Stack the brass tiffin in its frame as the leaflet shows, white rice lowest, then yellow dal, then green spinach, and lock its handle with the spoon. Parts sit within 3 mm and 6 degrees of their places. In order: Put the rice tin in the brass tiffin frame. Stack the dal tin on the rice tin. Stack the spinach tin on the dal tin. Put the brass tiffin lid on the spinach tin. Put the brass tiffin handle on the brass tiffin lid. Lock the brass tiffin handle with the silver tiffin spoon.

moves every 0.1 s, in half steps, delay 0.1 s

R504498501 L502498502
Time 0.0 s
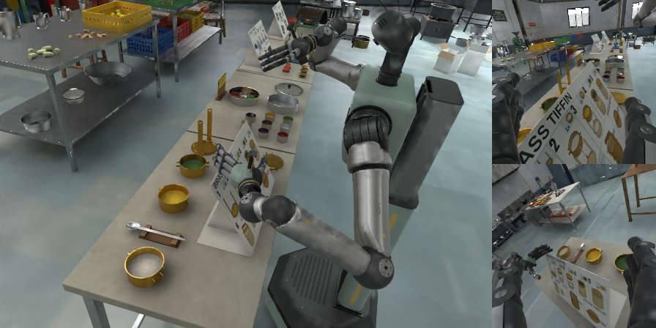C537 R534599544422530445458541581126t500425645i523574647m500574647r477574647e597626637 L510646458486507599597519512126t500576645i523426647m500426647r477426647e593666378

R504496501 L502494502
R502488502e500490500 L502486500e498488500
R502476500e500480500 L504476499e500474500
R504464499e500468500 L504466501e500464500
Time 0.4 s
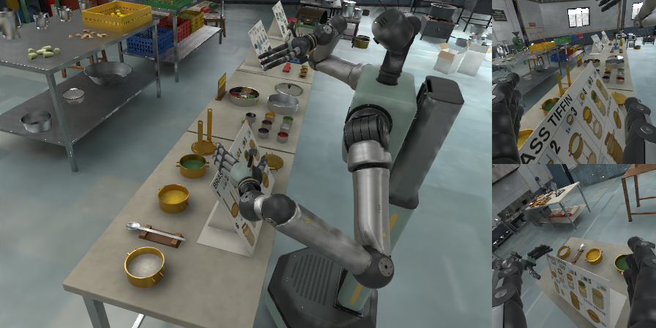C537 R534597544422530445458541581126t500425645i523574647m500574647r477574647e597625637 L510644458486507599597519512126t500576645i523426647m500426647r477426647e593665378

R504456501e500460500 L504456501e498460498
R504446501e496452499 L502446500e494458499
R502448502e496452499 L502448500e494458499
R502454500e498458500 L502454502e496458501
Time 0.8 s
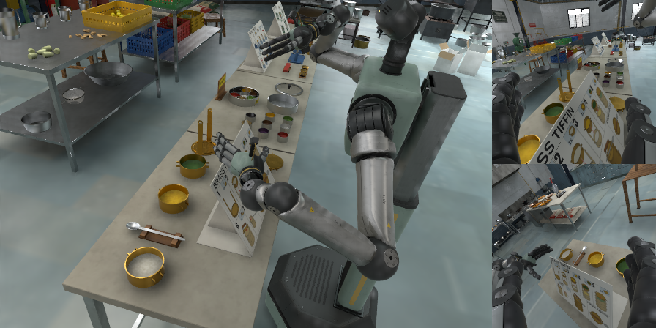C537 R534587544422529445458541581126t500425645i523574647m500574647r477574647e596616637 L510635458486507599597519512126t500576645i523426647m500426647r477426647e593657378

R502460502e502462500 L504458501e500458500
R504458501e500462500 L504458501e500458500
R504456501e500460500 L502454502e498456500
R504456499e500458500 L502454502e498456500
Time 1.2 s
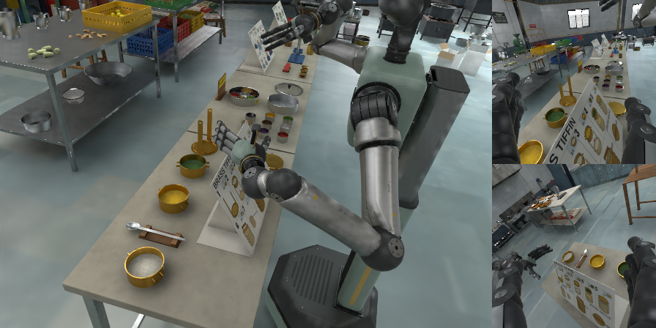C537 R534578544422530445458541581126t500425645i523574647m500574647r477574647e596606636 L510625458486507599597519512126t500576645i523426647m500426647r477426647e593648378

R504456501e500458500 L502456500e498456498
R502458502e500462500 L504458499e500458498
R502462502e502466500 L504462501e500460500
R504458501e500460500 L504458501e498458500
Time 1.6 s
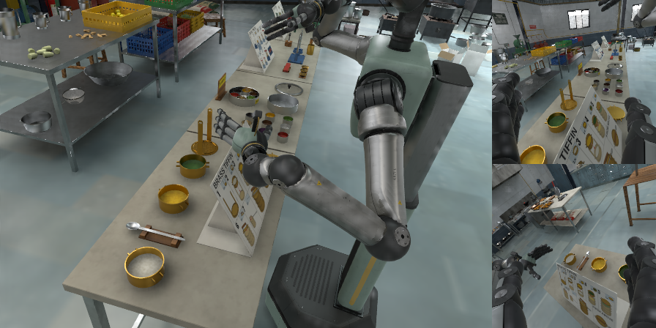C537 R534569544422530445458541581126t500425645i523574647m500574647r477574647e596597636 L510616458486507599597519512126t500576645i523426647m500426647r477426647e593638378

R504456501e500460500 L502456502e498458500
R504456499e500460500 L502456502e498458500
R504458499e500460500 L502456500e498456500
R504456501e500460500 L504456499e498456500
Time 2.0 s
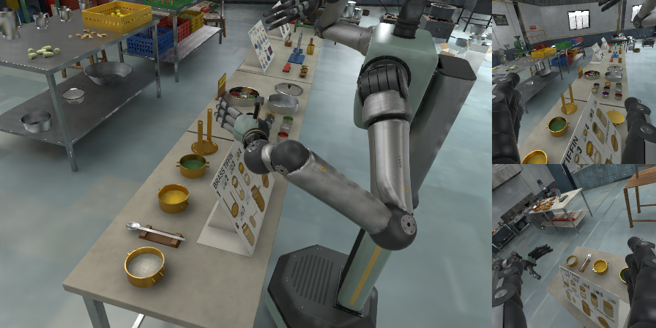C537 R534560544422530445458541581126t500425645i523574647m500574647r477574647e596588636 L510607458486507599597519512126t500576645i523426647m500426647r477426647e593630378

R502456502e500460500 L504456501e500456500
R502462502e502464500 L504462501e500456500
R504472501e504474501 L502470502e502460500
R504482501e504484501 L502480502e500474500
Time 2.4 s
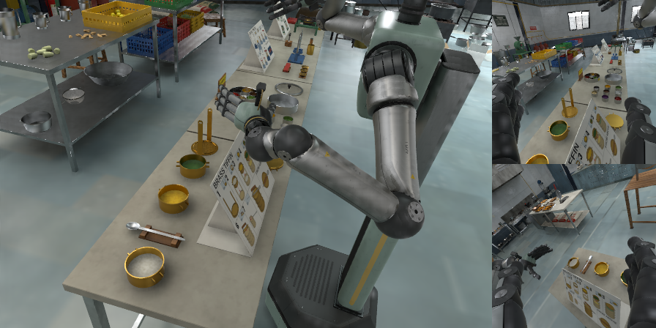C537 R534552544422530445458541581126t500425645i523574647m500574647r477574647e596579636 L510599458486507599597519512126t500576645i523426647m500426647r477426647e593620378

hold
hold
hold
B502503505
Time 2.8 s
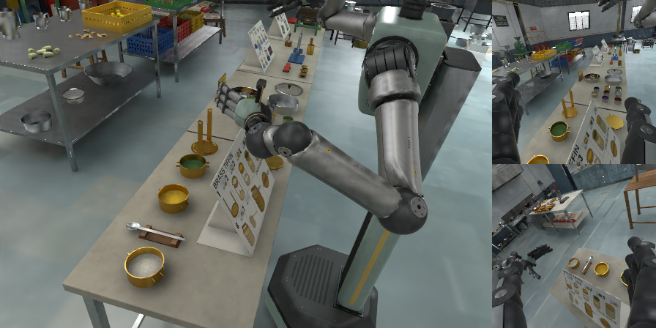C537 R534551544422530445458541581126t500425645i523574647m500574647r477574647e597577637 L510598458486507599597519512126t500576645i523426647m500426647r477426647e593617378

B507509514
B513516526
L495502493 B518524537
B522531548
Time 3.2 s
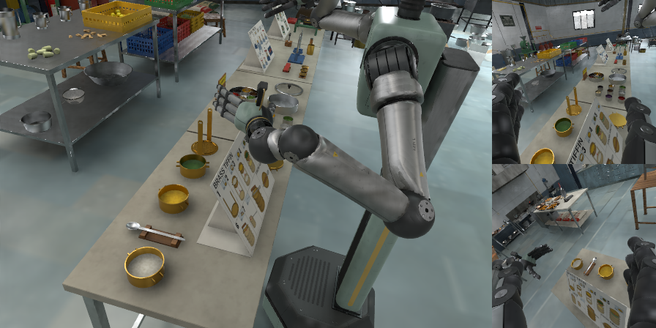C537 R528550537425529441454541579126t500425645i523574647m500574647r477574647e588577633 L508597449481507598597519518126t500576645i523426647m500426647r477426647e594617374

B527538558
B530543566
B532545570
B533548575
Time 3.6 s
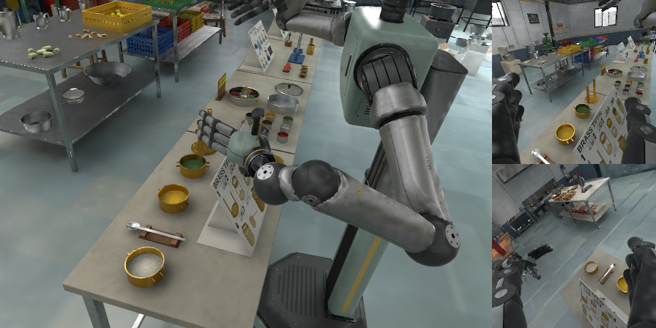C537 R505551504437530428440541569126t500425645i523574647m500574647r477574647e550577612 L501598414463507593592519535126t500576645i523426647m500426647r477426647e600617358

B534550577
R508496501 B535552579
B534550576
B532547573
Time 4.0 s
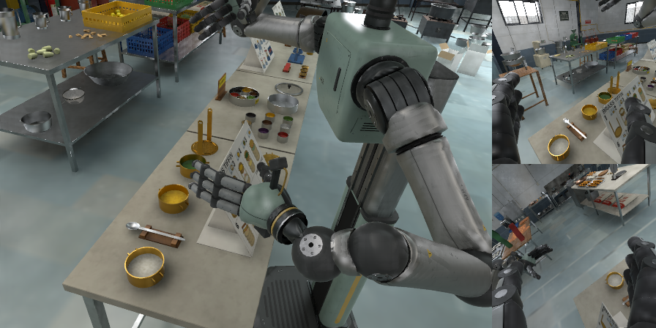C537 R486551458455530416426541553126t500425645i523574647m500574647r477574647e506577574 L504598370443507582581519555126t500576645i523426647m500426647r477426647e613617339

B530544569
B528540563
B524533552
B520527543
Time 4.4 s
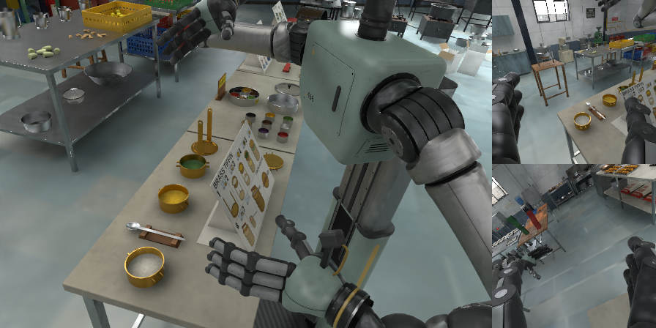C537 R480551415473530408417541538126t500425645i523574647m500574647r477574647e474577532 L514598333428507569569518570126t500576645i523426647m500426647r477426647e628617324

B516521533
B510513521
B504506509
hold
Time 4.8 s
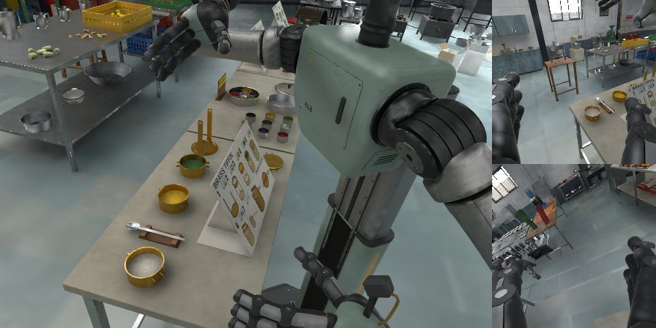C537 R479551397481530407414541531126t500425645i523574647m500574647r477574647e462577510 L520598318422507562563518576126t500576645i523426647m500426647r477426647e636617318

hold
hold
hold
hold
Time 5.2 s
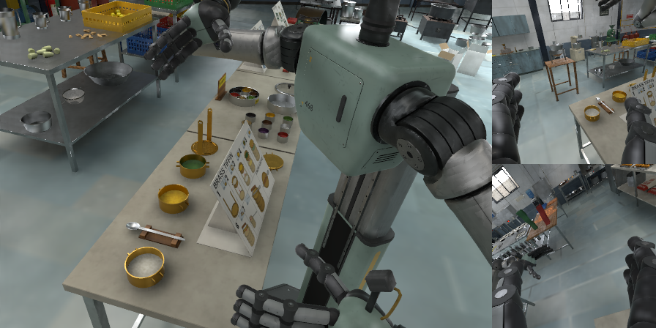C537 R480550398481529406414541530126t500425645i523574647m500574647r477574647e461577509 L521597319422507562563519576126t500576645i523426647m500426647r477426647e636617318

hold
hold
hold
hold
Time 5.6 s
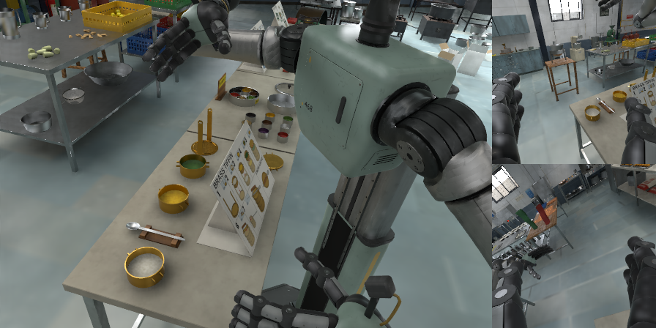C537 R479551397481530406414541531126t500425645i523574647m500574647r477574647e461577508 L520598318422507563563519576126t500576645i523426647m500426647r477426647e636617318

E499500
E487500
E462499
E430498
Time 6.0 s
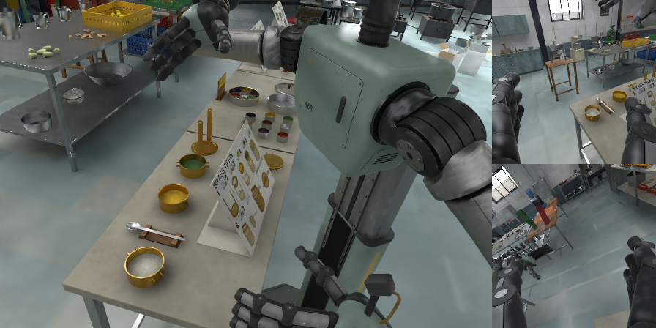C537 R479551398481530406414541531126t500425645i523574647m500574647r477574647e461577509 L520598319422507563563519576126t500576645i523426647m500426647r477426647e636617318

E398497
E371497
E354496
E347496
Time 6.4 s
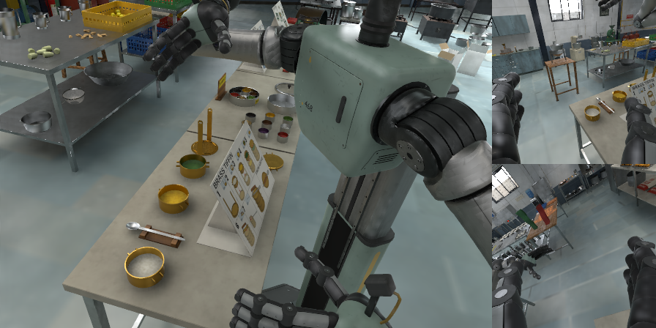C537 R479551398481530406414541531126t500425645i523574647m500574647r477574647e461577508 L520598319422507563563519576126t500576645i523426647m500426647r477426647e636617318

E352496
E368497
E394497
E427498
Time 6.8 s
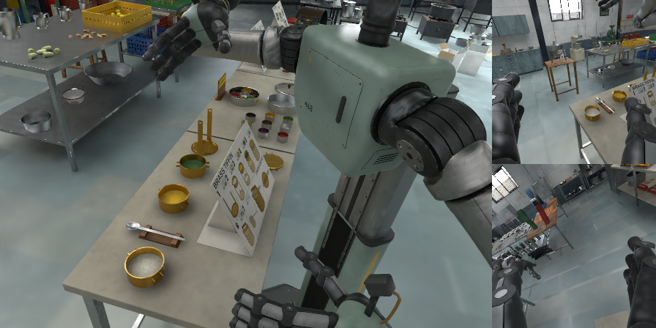C537 R479551398481530406414541531126t500425645i523574647m500574647r477574647e461577508 L520598319422507563563519576126t500576645i523426647m500426647r477426647e636617318

hold
hold
hold
hold
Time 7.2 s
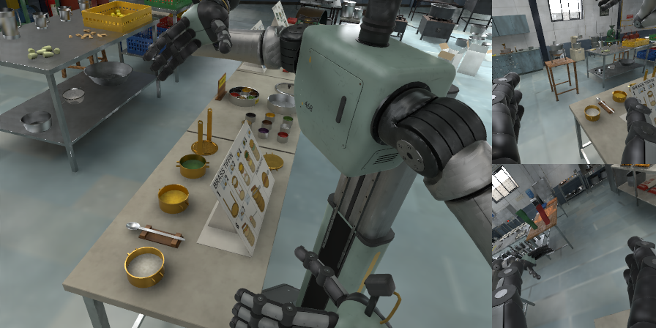C537 R479551398481530406414541531126t500425645i523574647m500574647r477574647e461577509 L520598319422507563563519576126t500576645i523426647m500426647r477426647e636617318

hold
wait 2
R493508500502502493500e504494512
R483518498503506485500e508488524
R474528495505510476500e509488528
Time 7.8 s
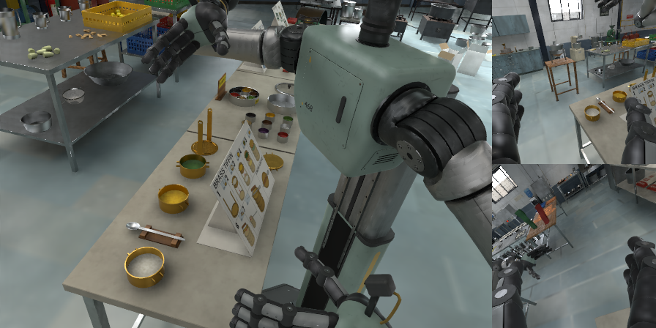C537 R477553397481532407417545533126t500425645i523574647m500574647r477574647e462576511 L520598319422507563563519576126t500576645i523426647m500426647r477426647e636617318

R466534496507512470500e510482530
R461540495509514466500e510478530
R458544494509516466500e509478526
R459546496507516467500e504494509
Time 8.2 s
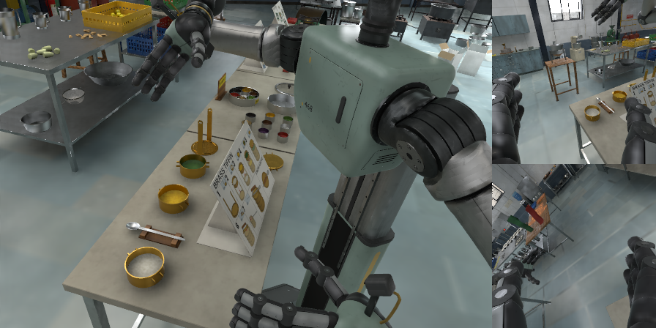C537 R470560395480541411431559542126t500425645i523574647m500574647r477574647e464573516 L520598319422507563563519576126t500576645i523426647m500426647r477426647e636617318

R459550499507516467500
R460552498507518467500
R460554498509520466500
R462558499510520467500e499498498
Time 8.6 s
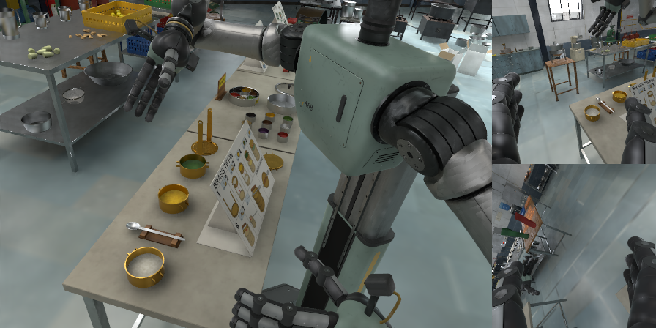C537 R459573394481552417458572555126t500425645i523574647m500574647r477574647e464574515 L520598319422507562563519576126t500576645i523426647m500426647r477426647e636617318

R461560502508520468500e502494506
R464560505508520468500e498506494
R466562506510520470500
R467566503510522470500
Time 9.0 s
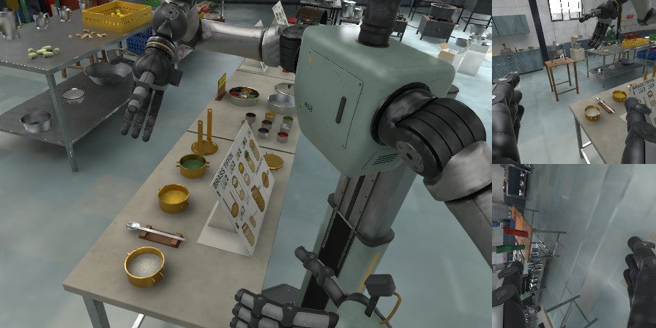C537 R452585394483561423481575563126t500425645i523574647m500574647r477574647e464574516 L521598319422507562563519576126t500576645i523426647m500426647r477426647e636617318

R468568504510522470500
R471572505510522470500e497504490
R475574507511524471500e498498494
R476574508512524473500
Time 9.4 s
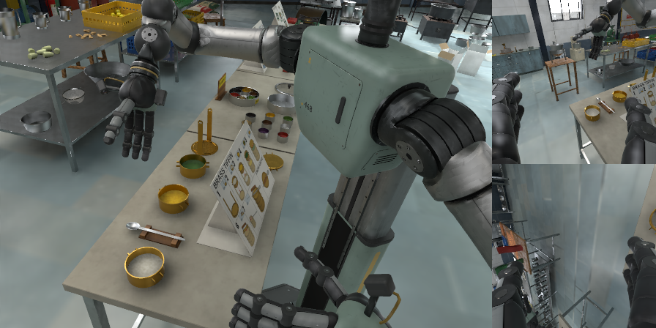C537 R445601395486570430510571570126t500425645i523574647m500574647r477574647e463578513 L520598319422507563563519576126t500576645i523426647m500426647r477426647e636617318

R479578509512522473500
R480582507512524473500
R484584505513524475500
R488586507513524475500
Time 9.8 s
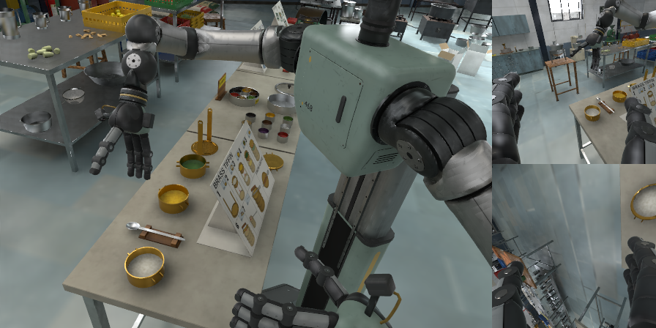C537 R440619396490579439536560572126t500425645i523574647m500574647r477574647e462581510 L520598319422507562563519576126t500576645i523426647m500426647r477426647e636617318

R493590508515526473500e494514472
R497594510516526475500e492506470
R499592508517524479500e494514469
R502598509519526478500
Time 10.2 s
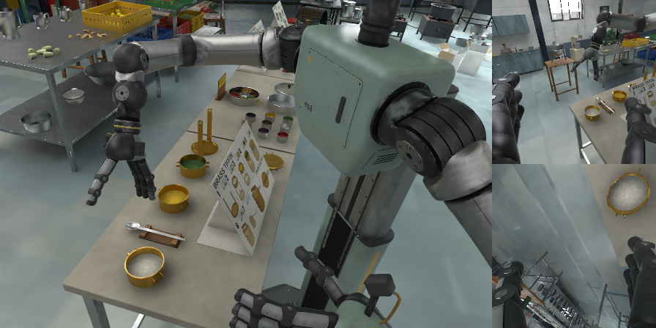C537 R438640397496587450559542569126t500425645i523574647m500574647r477574647e461585504 L520598319422507562563519576126t500576645i523426647m500426647r477426647e636617318

R506598508520526480500
R509600508521526481500
R513602510523524485500
R517606512525526486500e500524444
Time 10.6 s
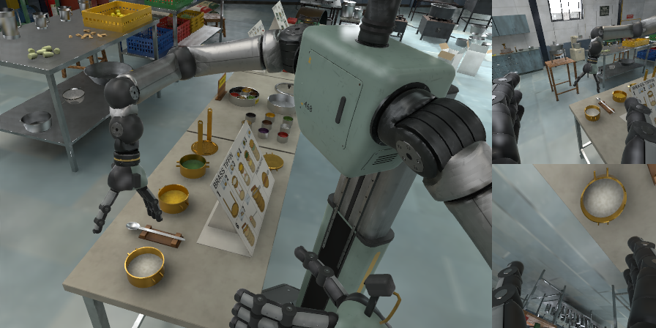C537 R439662399502593464577522560126t500425645i523574647m500574647r477574647e461591496 L520598319422507562563519576126t500576645i523426647m500426647r477426647e636617318

R520606513527526489500e500514444
R517604515528526494500
R515600516529526498500
R511588517527524502500
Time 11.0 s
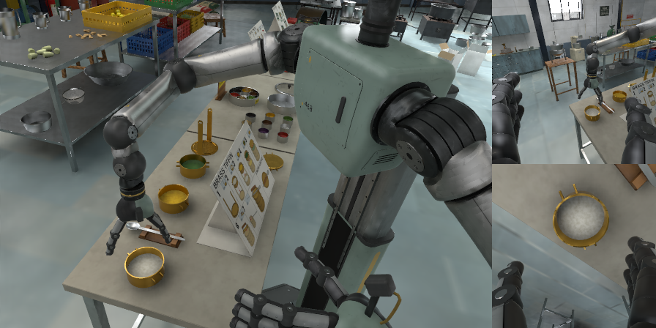C537 R443685401504598483588505547126t500425645i523574647m500574647r477574647e461596484 L521598319422507562563519576126t500576645i523426647m500426647r477426647e636617318

R508576517524520505500
R504552515516514505500
R503532510511510504500
R500514507
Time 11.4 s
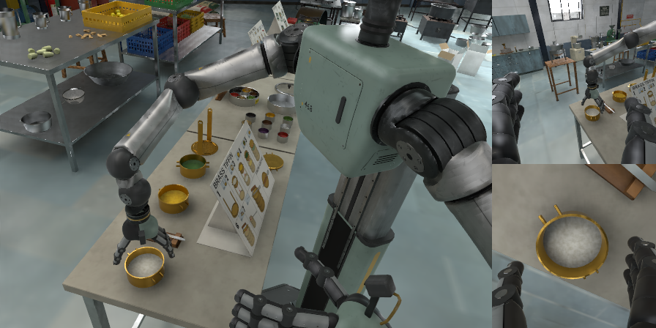C537 R444700405501600498594500535126t500425645i523574647m500574647r477574647e464603472 L520598318422507563563519576126t500576645i523426647m500426647r477426647e636617318

hold
hold
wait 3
R502498503
hold
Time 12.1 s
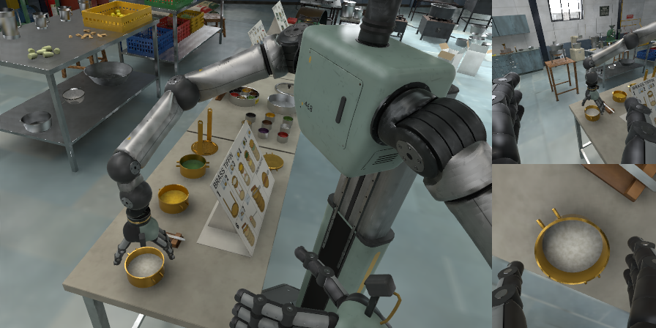C537 R444701405500600499594501533126t500425645i523574647m500574647r477574647e465604471 L520598319422507563563519576126t500576645i523426647m500426647r477426647e636617318

hold
hold
R500512500502500499500
R499524498
R500528500
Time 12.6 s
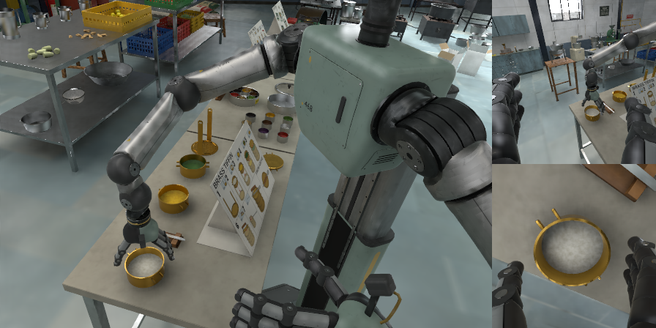C537 R444703405500600500594500533126t500425645i523574647m500574647r477574647e465604470 L521598319422507563563519576126t500576645i523426647m500426647r477426647e636617318

R501526502501498502500
R500524503
R501520502
hold
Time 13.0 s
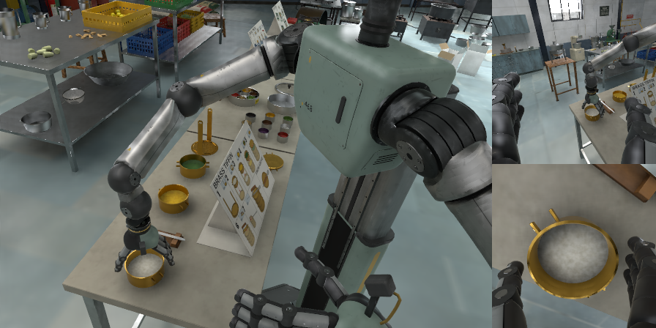C537 R443709405500600501594500534126t500425645i523574647m500574647r477574647e467606467 L520598319422507563563519576126t500576645i523426647m500426647r477426647e636617318

R502502503
hold
hold
R501500502497500500500t500501500i500499500m500499500r500499500
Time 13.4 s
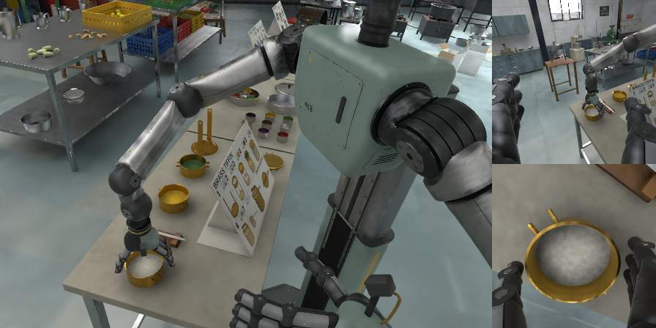C537 R443710405500600501594500534126t500425645i523574647m500574647r477574647e467607467 L520598319422507563563519576126t500576645i523426647m500426647r477426647e636617318

R500500503t500505500i500495500m500495500r500495500
Rt500508500i500492500m500492500r500492500
Rt500510500i500490500m500490500r500490500
Rt500510500i500490500m500490500r500490500
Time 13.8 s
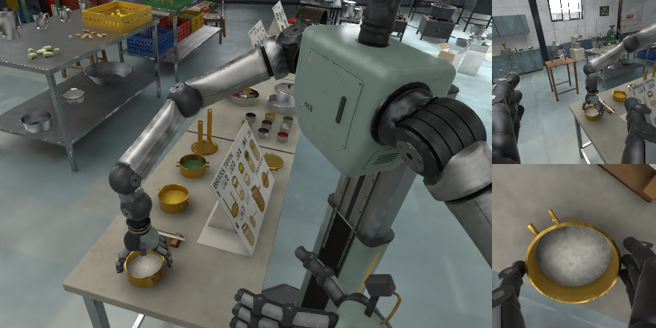C537 R443710405500600500594500534118t500431645i523567647m500567647r477567647e467607468 L520598319422507563563519576126t500576645i523426647m500426647r477426647e636617318

Rt500508500i500490500m500490500r500490500
Rt500503500i500501500m500501500r500501500
Rt500507503i500498501m500496501r500498501
Rt500519504i500492502m500489502r500492502
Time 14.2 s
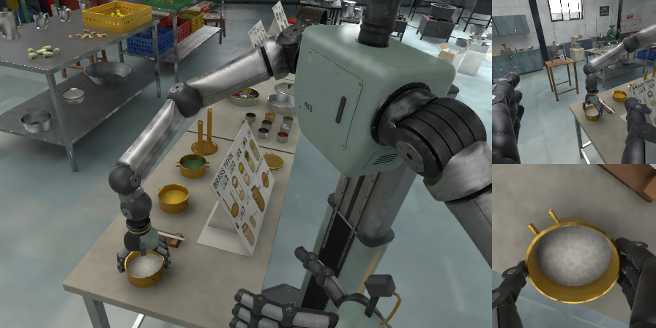C537 R443710405500600500594500534108t500436646i523560647m500562647r477560647e467607468 L520598319422507563563519576126t500576645i523426647m500426647r477426647e636617318

R502494503t500529503i500485502m500483502r500485502
R502476506499502498500t500528502m500482502
R497452510t500531499i500485500m500479501r500484500
R487428525500506500500
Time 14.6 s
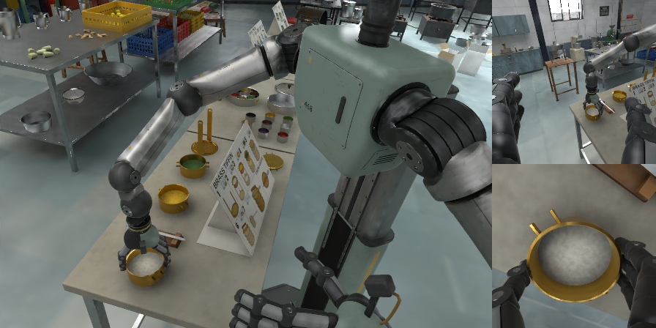C537 R443706406500600499594500533105t500439647i523557648m500561647r477558648e465605470 L520598318422507563563519576126t500576645i523426647m500426647r477426647e636617318

R477412543500510500500e471440545
R471410558500512500500t500530500e466418551
R469408564500514500500e469408552
R471414565502514499500e479406551
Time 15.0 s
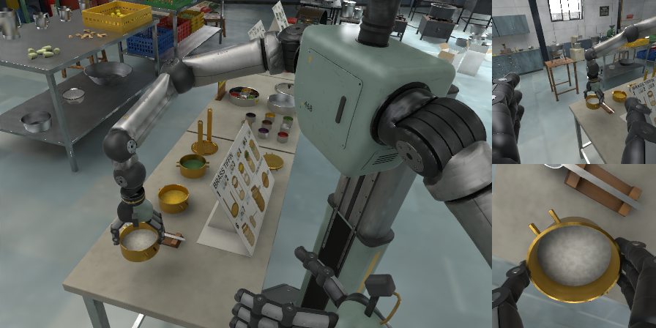C537 R438689415500600499596501526105t500439646i523556647m500561647r477557647e461594479 L520598319422507563563519576126t500576645i523426647m500426647r477426647e636617318

R469412564502514499500e486412548
R467410566502514499500e492412546
R470414566500514497500e500412546
R469412564500514500500e504408542
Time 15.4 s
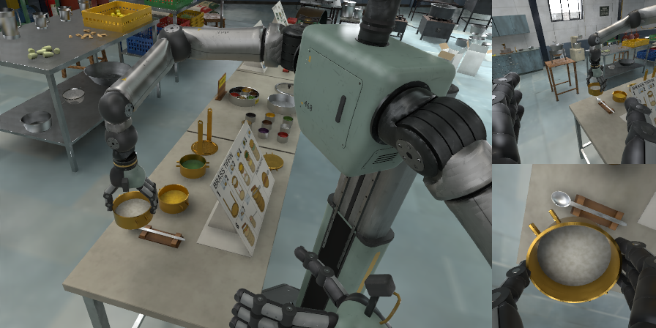C537 R431671428500600500599500516105t500439646i523556647m500561647r477557647e457575491 L520598319422507563563519576126t500576645i523426647m500426647r477426647e636617318

R470414566500514500500e510422543
R467414568500514500500e514428542
R464424575502514499500e516440538
R459440582502516499500e516462538
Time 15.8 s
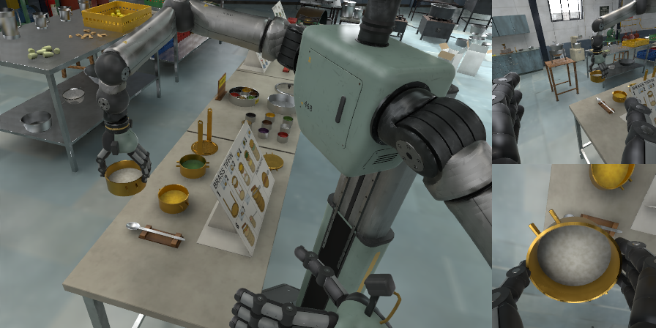C537 R424653443500600499600500506105t500439646i523556647m500561647r477557647e460558501 L520598319422507563563519576126t500576645i523426647m500426647r477426647e636617318

R456456587500516500500e516480541
R455478590500514500500
R457494588500514500500
R468506573500512500500
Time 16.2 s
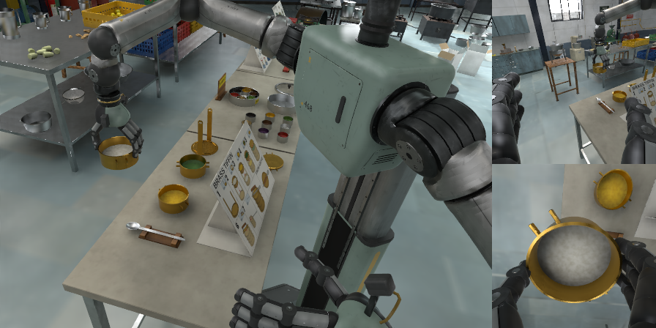C537 R413646464501600499600499493105t500439646i523556647m500561647r477557647e464553513 L520598319422507563563519576126t500576645i523426647m500426647r477426647e636617318

R479508549501508502500
R490504523
R498498507
hold
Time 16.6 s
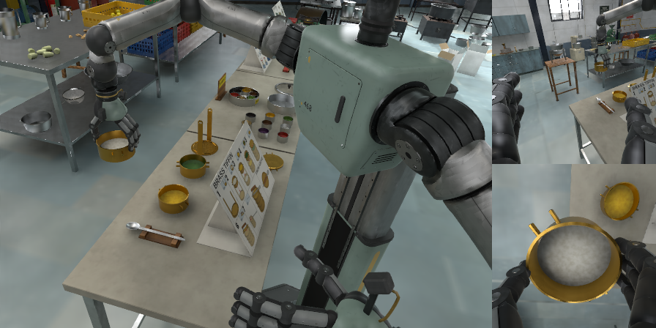C537 R410648470500600499599500489105t500439646i523556647m500561647r477557647e465554515 L520598319422507562563519576126t500576645i523426647m500426647r477426647e636617318

hold
hold
hold
B500500497
B499498488
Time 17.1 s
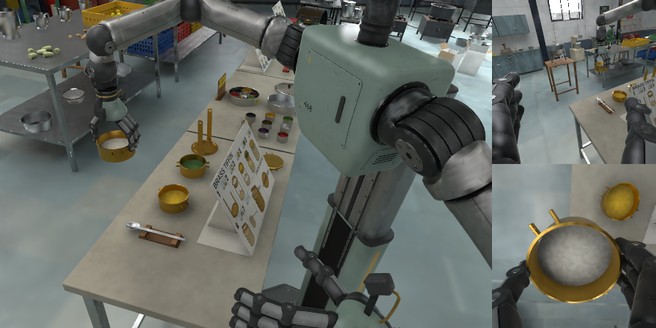C537 R410648471500600500599500489105t500439646i523556647m500561647r477557647e465554515 L520598319422507563563519576126t500576645i523426647m500426647r477426647e636617318

B499496475
B498494463
B497493451
R502498506499500499500 B496491442
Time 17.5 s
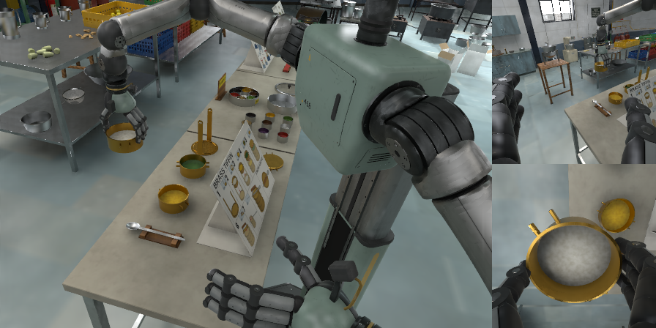C537 R414648490500600500598500479105t500439646i523556647m500561647r477557647e474554529 L509598328429507570570519569126t500576645i523426647m500426647r477426647e624617315

B496490432
B495489429
B495489425
B495488422
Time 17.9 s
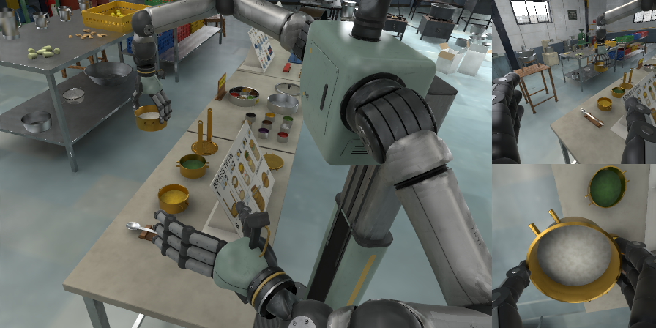C537 R428648525501600500592499461105t500439646i523556647m500561647r477557647e490554548 L491598348443507582582519555126t500576645i523426647m500426647r477426647e605617314

B495489424
B495490431
R503496499 B496491437
B497492445
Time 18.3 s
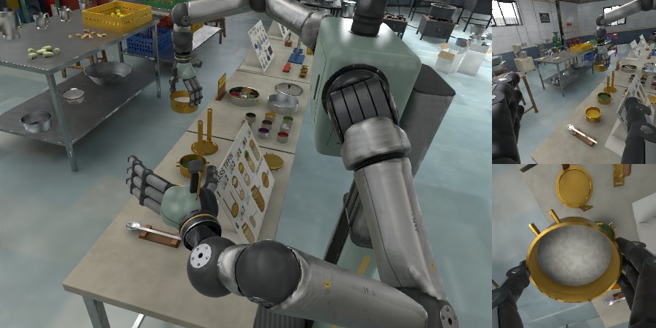C537 R456648565500600499580499440105t500439646i523556647m500561647r477557647e525554575 L473597379465507593593519533126t500576645i523426647m500426647r477426647e573617318

B497493455
B498495466
B499497480
B500499492
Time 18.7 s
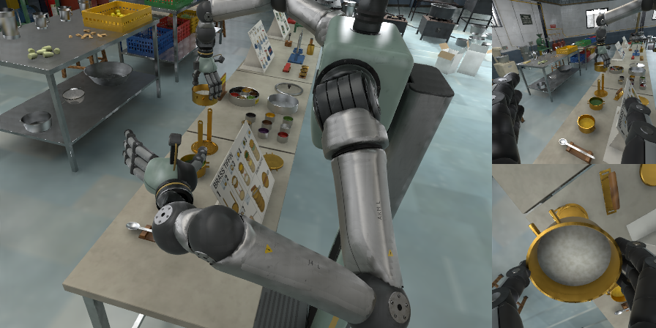C537 R470648580500600499574499432105t500439646i523556647m500561647r477557647e539554582 L469597393475507597595519524126t500576645i523426647m500426647r477426647e562617322

hold
hold
hold
hold
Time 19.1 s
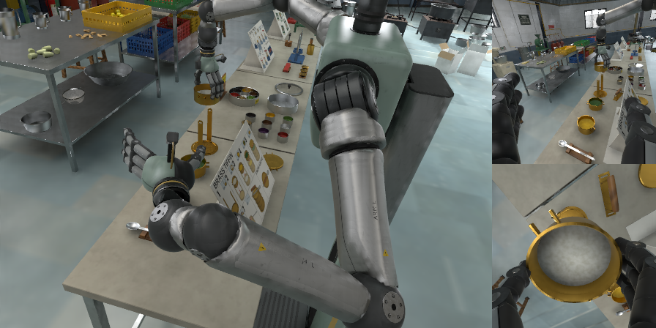C537 R470648580500600499573499432105t500439646i523556647m500561647r477557647e541554583 L468598393475507597596519523126t500576645i523426647m500426647r477426647e560617323

hold
R504516501
R502536499
R502552499
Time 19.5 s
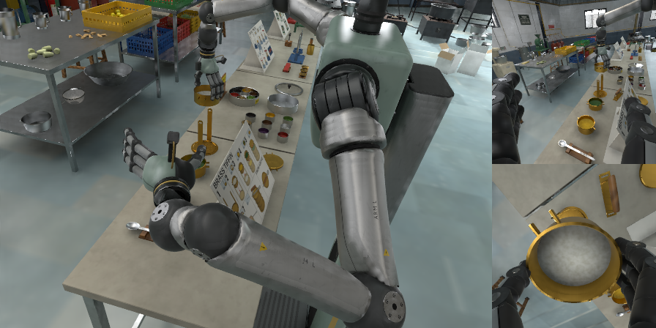C537 R471650580500600499573499432105t500439646i523556647m500561647r477557647e541555583 L468598393475507597595519523126t500576645i523426647m500426647r477426647e560617323

R502554499
R504544499
R504526499501498502500
R504510499
